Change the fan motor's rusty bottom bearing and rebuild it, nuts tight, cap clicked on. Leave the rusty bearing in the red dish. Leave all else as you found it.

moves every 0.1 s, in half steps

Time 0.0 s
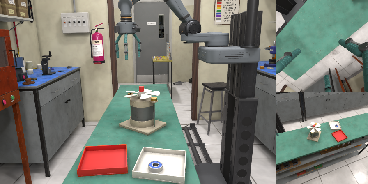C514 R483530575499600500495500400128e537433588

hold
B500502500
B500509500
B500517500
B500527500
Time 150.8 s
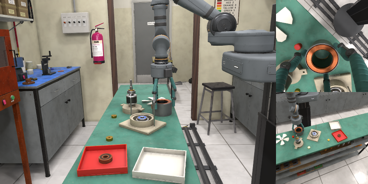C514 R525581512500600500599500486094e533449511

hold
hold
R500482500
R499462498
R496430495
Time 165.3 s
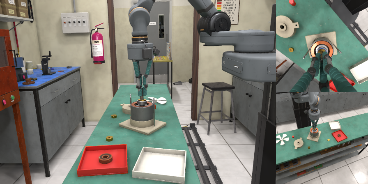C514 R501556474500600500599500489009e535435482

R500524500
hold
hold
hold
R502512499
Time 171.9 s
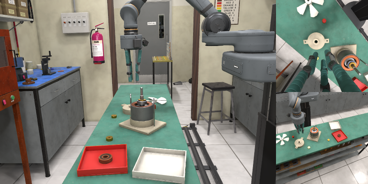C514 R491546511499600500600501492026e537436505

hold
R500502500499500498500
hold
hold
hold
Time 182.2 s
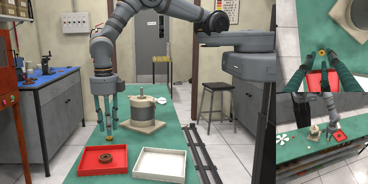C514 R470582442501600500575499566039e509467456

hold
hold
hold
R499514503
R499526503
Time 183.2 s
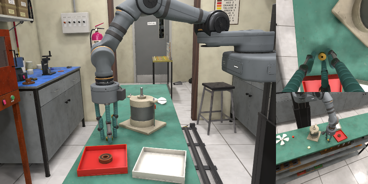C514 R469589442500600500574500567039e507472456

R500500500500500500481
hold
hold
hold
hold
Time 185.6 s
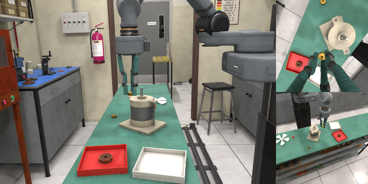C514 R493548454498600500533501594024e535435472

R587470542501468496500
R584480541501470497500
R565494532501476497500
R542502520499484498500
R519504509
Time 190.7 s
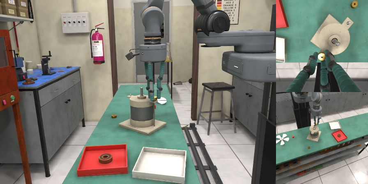C514 R513557464500600500440500580027e536430470

R500502500502502499500
R500500500500460500500
R500500500500430500500
R500500500500408500500
R500500500500392500500
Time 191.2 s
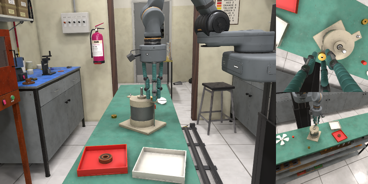C514 R513558464500600500407500537032e536430470

R500500500497388499500
R500500500497388499500
R500500500498386501500
R501500502500386500500
R500500500500388500500
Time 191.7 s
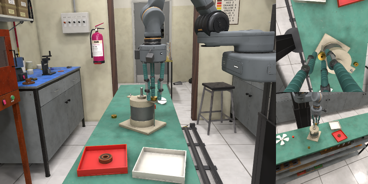C514 R513558464500600500421500438032e537431472

R500500500499388498500
R498500501497388499500
R500500500497388499500
R500500500500388500500
R500500500500386500500
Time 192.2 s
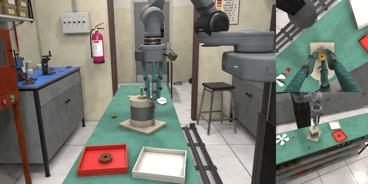C514 R513557464500600500513500401032e538431473

R500500500500388500500
R500500500497386499500
R500500500497386499500
R500500500500386500500
R500500500500388500500
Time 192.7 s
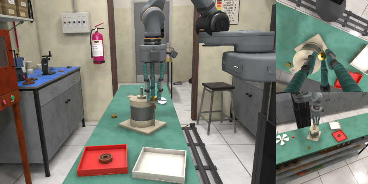C514 R513557464500600500593500462032e539432474

R500500500499386498500
R500500500499386498500
R498500501498388501500
R500500500498388501500
R500500500500388500500
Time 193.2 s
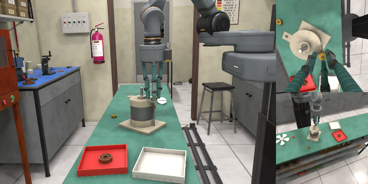C514 R513557464500600500579500561032e540433476

R500500500500388500500
R500500500500388500500
R500500500500400500500
R500500500500416500500
R500500500500450500500
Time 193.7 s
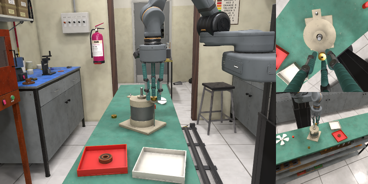C514 R513557464500600500503500600032e541433476

hold
R500500500500498500500
R500500500500500500488
hold
hold
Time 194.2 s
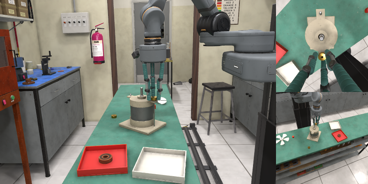C514 R513557464500600500499500600025e541433476

hold
hold
hold
R500500500500500500495
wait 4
R500500500500536500500
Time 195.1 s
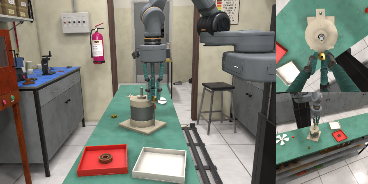C514 R513557464500600500499500600024e541433476

R500500500500576500500e501506504
R500500500500598500500
R500500500500606500500
R500500500500612500500
R500500500500614500500
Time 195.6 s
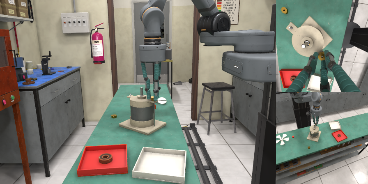C514 R513557464500600500576500565024e541433476

R500500500502612499500
R500500500502614499500
R500500500502614499500
R500500500503614501500
R497500499503612501500
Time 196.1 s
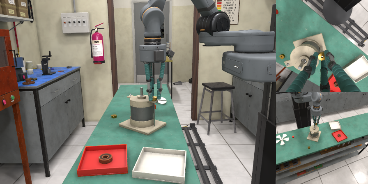C514 R513558464500600500594500467024e540432475

R497500499500612500500
R497500499500612500500
R497500499500614500500
R497500499501614502500
R497500499503612501500
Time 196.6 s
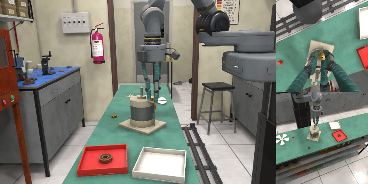C514 R513558464500600500519500402024e539432474

R497500499502614499500
R498500501500614500500
R498500501501614502500
R498500501503614501500
R498498501502612499500
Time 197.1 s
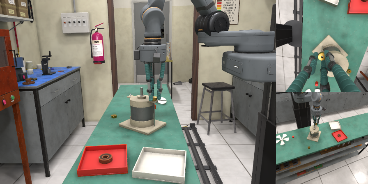C514 R513558464500600500424500434024e538431472

R498498501502612499500
R498498501503612501500
R498498501503614501500
R498498501502612499500
R498498501502610499500
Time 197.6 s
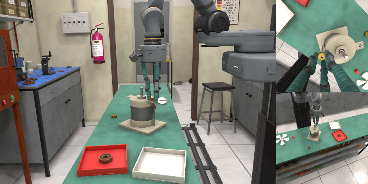C514 R513558464500600499405500532024e536430470

R498498501502602499500
R500498500502588499510
R500498500502548499508
R500498500502504499500
R500500500500460500500
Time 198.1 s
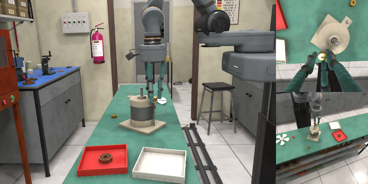C514 R512557464500600500438500579032e536430469

R500500500500428500500
R501502502500406500500
R501500502500396500500e504506513
R500500500500390500500
R503500501499386498500
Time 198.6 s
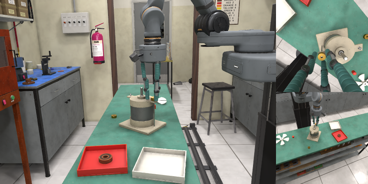C514 R512557464500600500400499506032e537430471

R502500499499386498500
R499500498497388499500
R498500501497388499500
R501500502498388501500
R500500500498388501500
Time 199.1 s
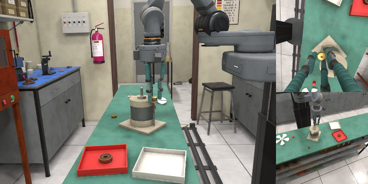C514 R512558464500600500445500417032e538431473

R500500500500388500500
R500500500499386498500
R500500500499386498500
R500500500500386500500
R500500500498388501500
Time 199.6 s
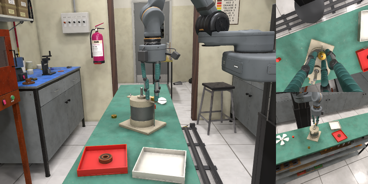C514 R513557464500600500545500411032e539432474

R500500500497388499500
R500500500499388498500
R500500500500386500500
R500500500500388500500
R500500500500388500500
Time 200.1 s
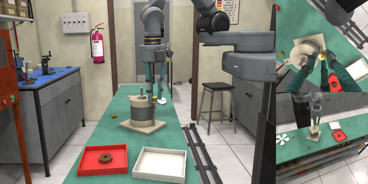C514 R513557464500600500600500493032e540432475

R500500500500386500500
R500500500499388498500
R500500500499388498500
R500500500498388501500
R500500500498388501500
